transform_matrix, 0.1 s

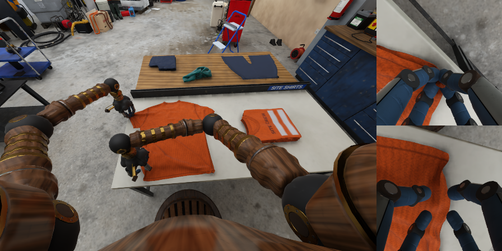R 360 247 64, -1 -1 -100, 53 85 -1, 41, tips 0 -31 179, 31 0 179, 0 30 179, -30 0 179. L 781 403 37, 0 0 -100, -1 100 0, 2, tips 0 9 180, 11 1 180, -1 -13 180, -15 -1 180. Base. Head -5 55. Camera 109 -2 804, 57 -5 -82, -9 -100 0
right matrix: -0.851 0.525 -0.008 0.360 0.525 0.851 -0.005 0.247 0.004 -0.009 -1.000 0.064; gripper: 0.041; thumb: 0.000 -0.031 0.179; index: 0.031 0.000 0.179; middle: 0.000 0.030 0.179; ring: -0.030 0.000 0.179
left matrix: -1.000 -0.013 -0.001 0.781 -0.013 1.000 0.002 0.403 0.001 0.002 -1.000 0.037; gripper: 0.002; thumb: 0.000 0.009 0.180; index: 0.011 0.001 0.180; middle: -0.001 -0.013 0.180; ring: -0.015 -0.001 0.180
base: 0.000 0.000 0.000
head: -0.087 0.958

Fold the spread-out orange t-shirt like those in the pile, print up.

right matrix: -0.770 0.638 0.000 0.365 0.638 0.770 0.002 0.255 0.001 0.001 -1.000 0.051; index: 0.030 0.000 0.179; ring: -0.031 0.000 0.179
left matrix: -1.000 -0.012 0.000 0.781 -0.012 1.000 0.003 0.403 0.000 0.003 -1.000 0.037; gripper: 0.000; thumb: 0.000 -0.024 0.155; index: -0.034 0.000 0.142; middle: 0.000 0.033 0.142; ring: 0.031 0.000 0.143
head: -0.089 0.959
